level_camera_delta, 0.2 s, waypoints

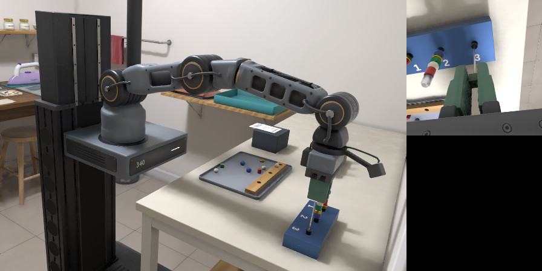R 280 339 671, -1 100 0, -55 0 -84, 12. Base. Camera 477, 3 32 95, 100 -8 0

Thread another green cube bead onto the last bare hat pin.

R500506500500500500495 B500500500
